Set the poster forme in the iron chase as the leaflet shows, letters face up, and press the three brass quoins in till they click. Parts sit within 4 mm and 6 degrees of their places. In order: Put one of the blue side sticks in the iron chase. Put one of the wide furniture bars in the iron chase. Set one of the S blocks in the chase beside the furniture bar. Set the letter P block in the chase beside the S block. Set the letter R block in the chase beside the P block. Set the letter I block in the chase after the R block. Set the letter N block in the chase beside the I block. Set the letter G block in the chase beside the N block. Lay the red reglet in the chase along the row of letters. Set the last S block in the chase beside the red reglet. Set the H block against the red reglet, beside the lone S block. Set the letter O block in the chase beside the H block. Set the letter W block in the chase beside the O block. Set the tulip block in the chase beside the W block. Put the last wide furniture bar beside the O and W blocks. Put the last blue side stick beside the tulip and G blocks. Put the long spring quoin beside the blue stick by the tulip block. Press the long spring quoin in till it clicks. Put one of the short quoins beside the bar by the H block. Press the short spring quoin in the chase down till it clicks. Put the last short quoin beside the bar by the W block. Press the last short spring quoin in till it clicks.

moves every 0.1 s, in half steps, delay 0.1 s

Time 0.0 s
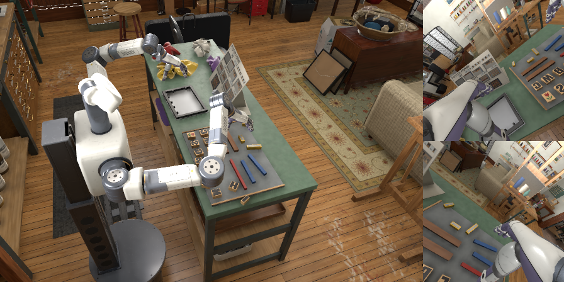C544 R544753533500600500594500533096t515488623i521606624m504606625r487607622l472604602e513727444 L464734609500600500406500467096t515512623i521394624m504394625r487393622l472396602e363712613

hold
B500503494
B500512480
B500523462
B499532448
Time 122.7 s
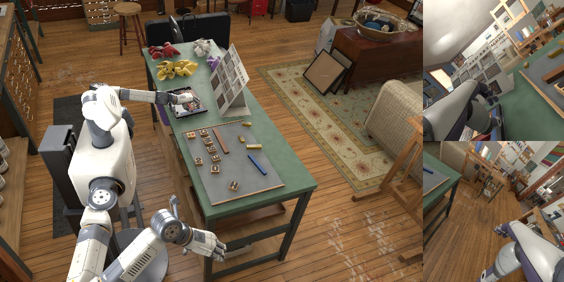C544 R507745374500600500600500508096t515488623i521606624m504606625r487607622l472604602e426729321 L489793619545587521421550464028t515475624i524432625m506432625r490460566l479461560e367748588

hold
hold
hold
hold
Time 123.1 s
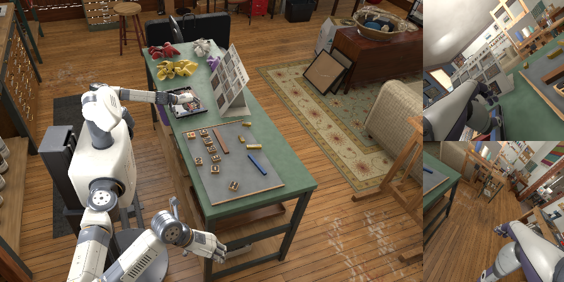C544 R507745373500600500600500508096t515488623i521606624m504606625r487607622l472604602e426729321 L489793618545587521421550464028t515475624i524432625m506432625r490460566l479461560e367748588

L502494483499510503500t500502500i499498500m500498500
L503490466499520505500t500507500i499493500m500493500
L506492450498530508500t500507500i500493500m500493500e512432516
L508496442497536511500m500495500e521422520
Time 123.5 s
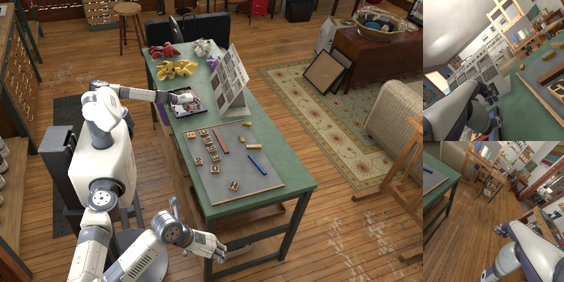C544 R508745373500600500600500508096t515488623i521606624m504606625r487607622l472604602e426729321 L489791614545588516417548471037t515479624i523427625m507427625r490460566l479461560e368739590

L508498438497538511500t500503500i500497500m500497500e532408519
L507498445498534508500t500505500i500495500m500495500e541412518
L505500453498528508500
L506500459500524507500
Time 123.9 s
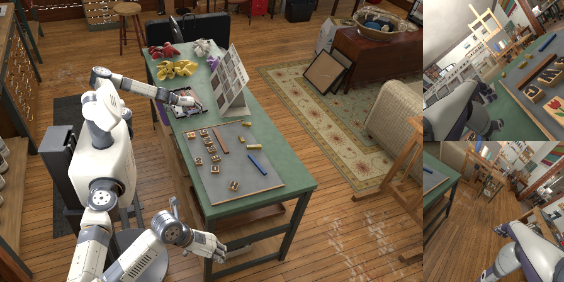C544 R508745373500600500600500508096t515488623i521606624m504606625r487607622l472604602e426729321 L491791602541591504409541492048t515484624i524422625m507421625r490460566l479461560e375722594

L506500459500524507500
L506502459500524507500e557428506
L507502452498528508500e562432503
L509500439501536509500e566440501
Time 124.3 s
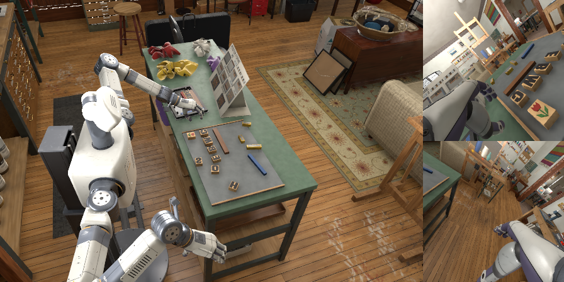C544 R508745373500600500600500508096t515488623i521606624m504606625r487607622l472604602e426729321 L492791593537593498407537507051t515486624i524420625m507420625r490460566l479461560e387707595

L508502430503542512500e569444499
L511502420504548514500e573452499
L513500407505556516500e586456496
L514500392507562517500
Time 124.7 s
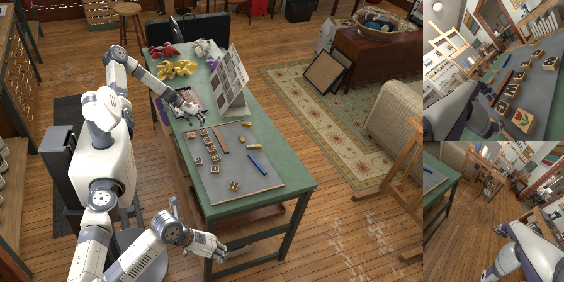C544 R507745373500600500600500508096t515488623i521606624m504606625r487607622l472604602e426729321 L494791578527596490411529536051t515486624i524420625m507420625r490460566l479461560e402697595

L515500387510564517500
L516500384512566516500
L516500384513566514500
L516500384513566511500
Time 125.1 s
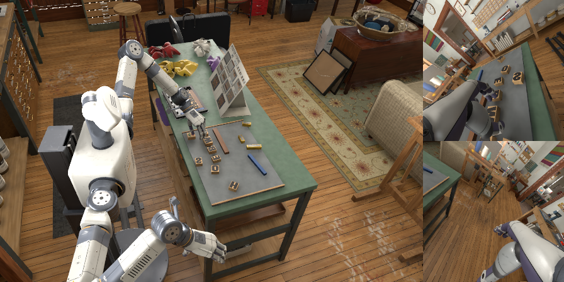C544 R508745373500600500600500508096t515488623i521606624m504606625r487607622l472604602e426729321 L496791555510599489434515574051t515486624i524420625m507420625r490460566l479461560e425688590

L515498387514564508500
L514502392516562507500
L511510408512552505500e592494451
L507520433508538502500e563516477
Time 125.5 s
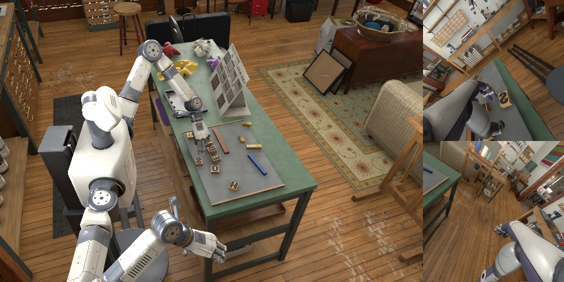C544 R508745373500600500600500508096t515488623i521606624m504606625r487607622l472604602e426729321 L498792533501600498472503596051t515486624i524420625m507420625r490460566l479461560e448683578

L504528467504518500500e533530501
L500526493e517524506
L498516501e505514509
hold
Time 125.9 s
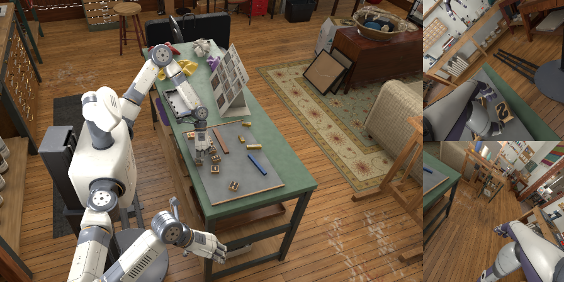C544 R508745373500600500600500508096t515488623i521606624m504606625r487607622l472604602e426729321 L499797527500600501483499599051t515486624i524420625m507420625r490460566l479461560e453687578

hold
hold
L501500502
hold
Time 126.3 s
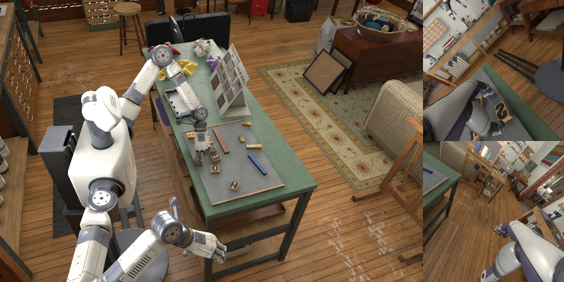C544 R508745373500600500600500508096t515488623i521606624m504606625r487607622l472604602e426728321 L499797527500600500483500599051t515486624i524420625m507420625r490460566l479461560e452687578

hold
hold
L499514498500502500500
L499528498t500494500i500505500m500505500
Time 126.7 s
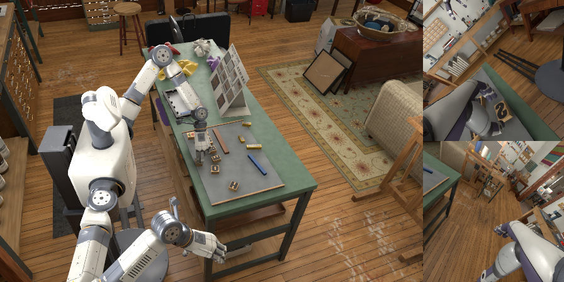C544 R507745373500600500600500508096t515488623i521606624m504606625r487607622l472604602e426728321 L499798527500600500483500599051t515486624i524420625m507420625r490460566l479461560e453688578

L498534501
L500530500i500505500m500505500
L500518500t500496500i500505500m500505500
Lt500501500m500505500
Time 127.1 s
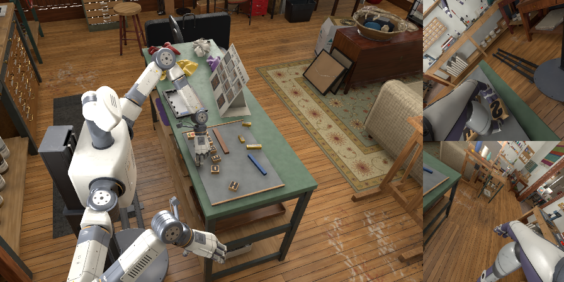C544 R508745373500600500600500508096t515488623i521606624m504606625r487607622l472604602e426728321 L498804527500600500484500599040t515481624i524426625m507426625r490460566l479461560e456692579

Lt501500500i499500500m499500500
Lt501493499i499502500m500502499r500500499l500500499
Lt501484497i499504499m500504498r500500497l500500497
Lt501482497i500507499m500507498l501500497
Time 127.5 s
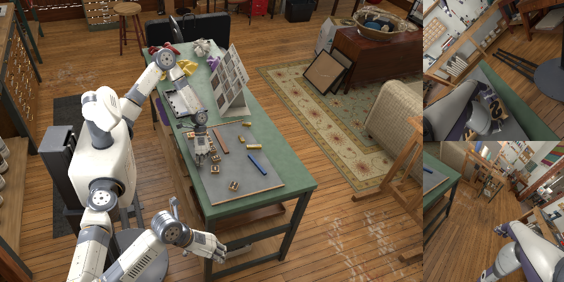C544 R508745373500600500600500508096t515488623i521606624m504606625r487607622l472604602e426728321 L499804527500600500484500599039t516480624i523426625m506426625r490460565l479461558e456692579

Li500508498r500500497
Li500509498m500509498r500500497l501499497
Lt500484497
Lr500500497l500500498
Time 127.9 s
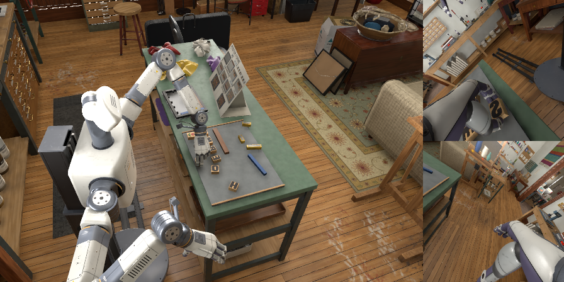C544 R508745373500600500600500508096t515488623i521606624m504606625r487607622l472604602e426728321 L499803527500600500484500599038t515479624i524427625m507427625r490460561l479460555e456692579

Lr500499497l500500498
L500486500
L500458500
L495440524498488501500t501483496i499508499m499508498r500499498l500499498
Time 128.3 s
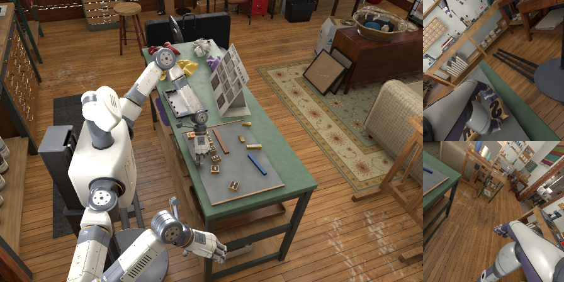C544 R508745373500600500600500508096t515488623i521606624m504606625r487607622l472604602e426728321 L499800527500600500484500599038t515479624i524427625m507427625r490459558l479460553e454689579

L484438565497468499500
L475454605497450499500
L469476629496438498500r499499499l500499499
L466494640495432499500
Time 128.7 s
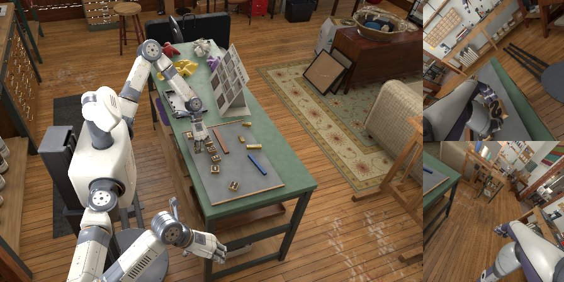C544 R507745373500600500600500508096t515488623i521606624m504606625r487607622l472604602e425728321 L495790545502600498455502589037t515479624i524427625m506427625r490458556l478459551e433683585

L465502643496430498500
L467502642499430498500
L465500643499430498500
L465500643499430498500
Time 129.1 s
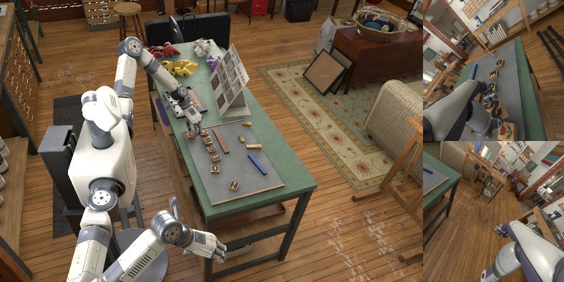C544 R508745373500600500600500508096t515488623i521606624m504606625r487607622l472604602e425728321 L488790573505600496418506558037t515479624i524427625m506427625r490458556l478458551e412685589

L465502643500430496500
L466502645501428497500
L466502645501428497500
L466500645502430496500
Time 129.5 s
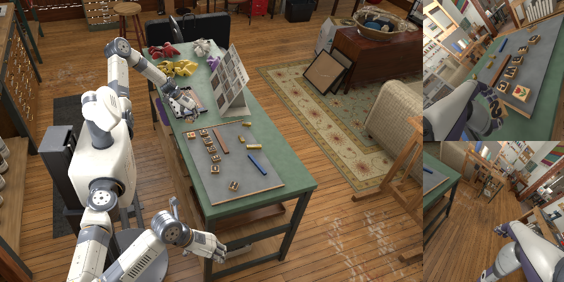C544 R507745373500600500600500508096t515488623i521606624m504606625r487607622l472604602e426728321 L481791602509600498401509512037t515479624i524427625m506427625r490458556l478458551e400687589

L465500643502430496500
L467504635502434496500
L472514616502444496500
L481526583503460498500
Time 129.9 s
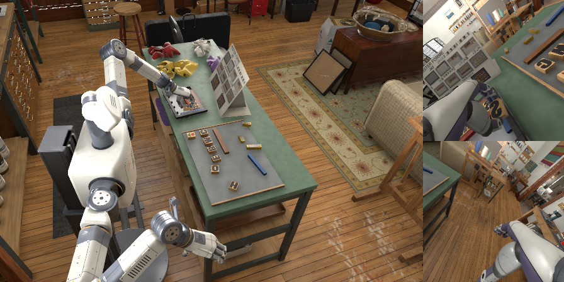C544 R507745373500600500600500508096t515488623i521606624m504606625r487607622l472604602e426728321 L475792628512599503406512469037t515479624i524427625m506427625r490458556l478458551e396691591

L492534542503480501500
L498530513503492501500
Lt502484496r500499500
L500502500
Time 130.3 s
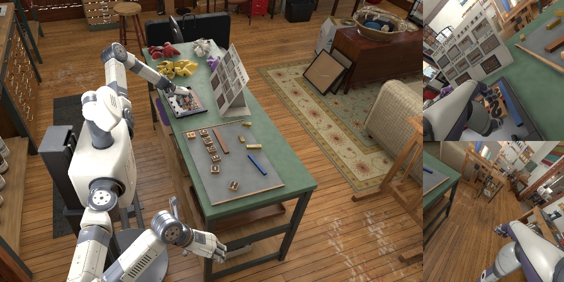C544 R508745373500600500600500508096t515488623i521606624m504606625r487607622l472604602e426728321 L474797634511599505409513460037t515479624i524427625m506427625r490457556l478458551e395696593

hold
hold
L499506503502500499500
L499514503502498496500
L498526501
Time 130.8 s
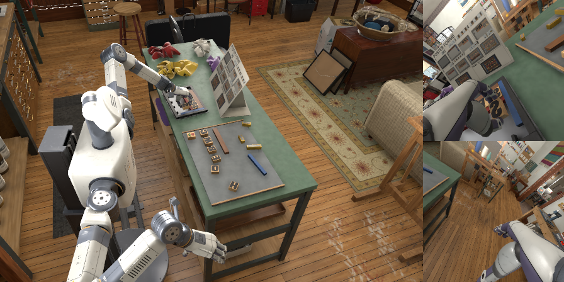C544 R508745373500600500600500508096t515488623i521606624m504606625r487607622l472604602e426728321 L474798634512599506409513460038t515479624i524427625m506427625r490457556l478458551e393699594

L500534500
L504530500
L508518498t501488498i499507499m500506498
L505508497t500496500i500502500m500502500
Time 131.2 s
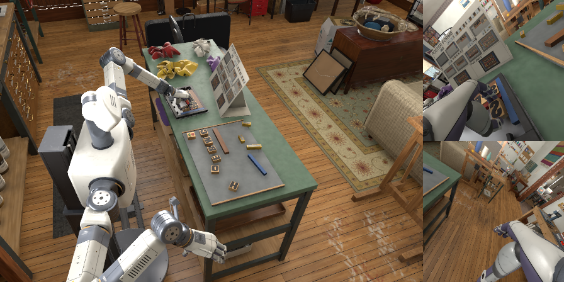C544 R508745373500600500600500508096t515488623i521606624m504606625r487607622l472604602e426728321 L474804634513599506410514459038t515479624i524427625m506427625r490457556l478458551e392705596

Lt500501500i500499500m500499500
L496500500503500494500t500503500i500497500m500497500
L496498500505500485500t500503500i500497500m500497500
L495496499510500481500
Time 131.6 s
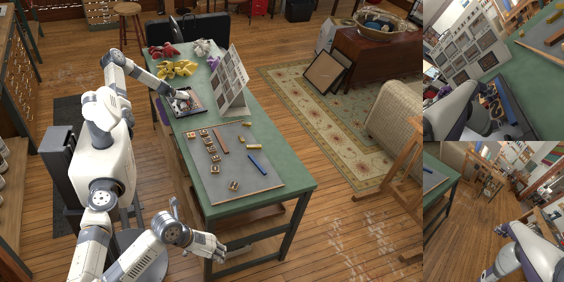C544 R508745373500600500600500508096t515488623i521606624m504606625r487607622l472604602e426729321 L474804634515598508410517459043t515482624i524424626m506424625r490457556l478458551e386709595

L501496497507500484500r500501501l500501501
L510498501i500499500r500502503l500501503
L514500504501500497500r500503504l501503504
Lr500501506l501501505
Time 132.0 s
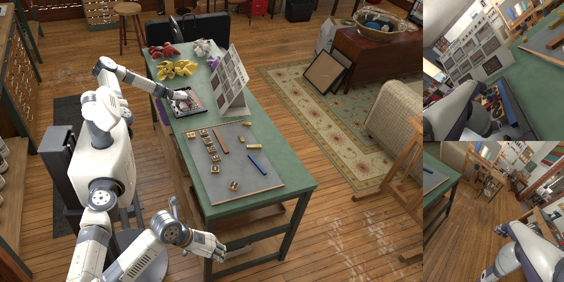C544 R507745373500600500600500508096t515488623i521606624m504606625r487607622l472604602e426728321 L475803634524596512412527460045t515483624i524423626m506423625r490458558l478460553e381716595

L503500501
Ll500500503
Lr500500502
L500496500t500501500l500500502
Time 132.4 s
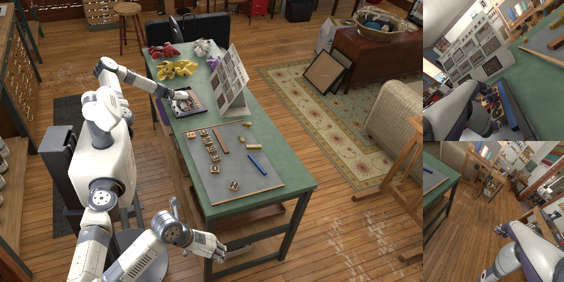C544 R507745373500600500600500508096t515488623i521606624m504606625r487607622l472604602e426728321 L476803634524596512412527460046t515483624i524423626m506423625r490459563l478461557e381717595

L501474502r500500502
L502450496500504500500i500499500m500499500
L517438465498518501500r500501501l501500501
L534446427498534504500t500502500i500499500m500498500
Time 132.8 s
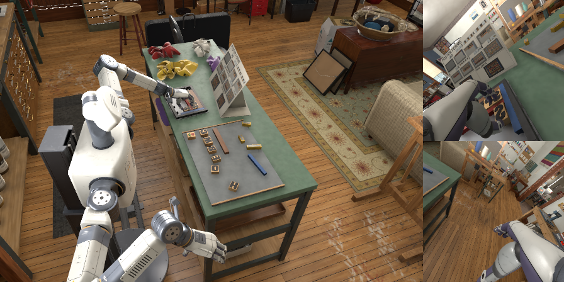C544 R508745373500600500600500508096t515488623i521606624m504606625r487607622l472604602e426728321 L476797634524596511411527462047t515484624i524422626m506422625r490459565l478461559e382708594

L549466397499548505500
L552486391499552505500e545468502
L535498424498538504500e525492504
L512502470e505508504
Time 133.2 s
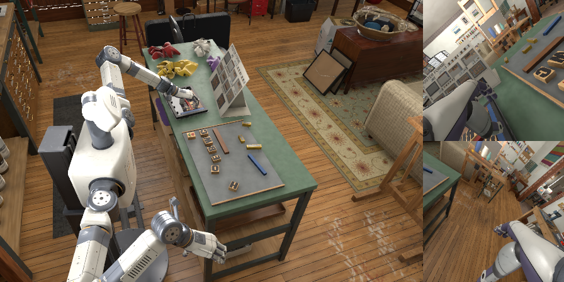C544 R508745373500600500600500508096t515488623i521606624m504606625r487607622l472604602e426729321 L486791614523597503403523491050t515486624i524422626m506421625r490460566l479461559e390700593

L501500497e490514503
Le488516503
Le488516503
Le487512501
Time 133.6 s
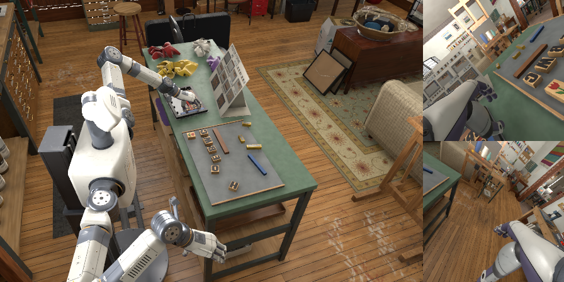C544 R507745373500600500600500508096t515488623i521606624m504606625r487607622l472604602e426729321 L486791612523597501403523494050t515486624i524422626m506421625r490460566l479461559e388703594

Le489514502
Le487514501
L505500488501506502500i500499500m500499500e490518503
L524500446502526503500
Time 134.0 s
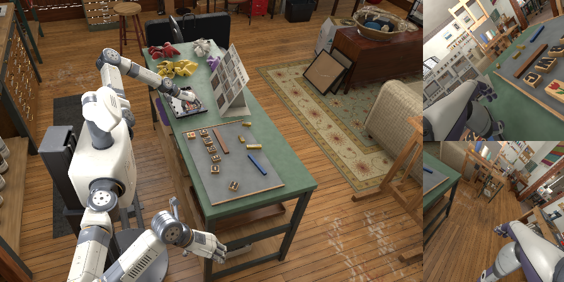C544 R507745373500600500600500508096t515488623i521606624m504606625r487607622l472604602e426729321 L486791612523597501403523495050t515486624i524422626m506421625r490460566l479461559e386706594

L546500404500546504500
L559500378500558507500
L559500375501560506500
L558500374501560506500e563546526
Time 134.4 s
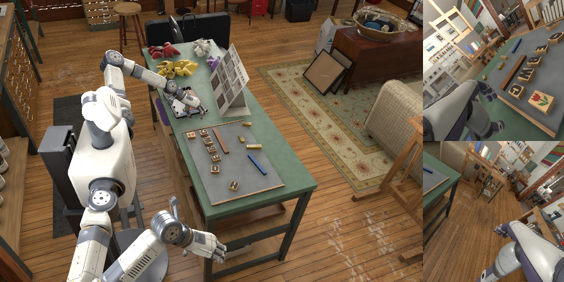C544 R508745373500600500600500508096t515488623i521606624m504606625r487607622l472604602e426729321 L495791593519598496405519525051t515486624i524421626m507420625r490460566l479461559e395709598

L560500373501560506500e567574528
L560500373503560505500e573612527
L559500375503560505500
L560498377505560504500
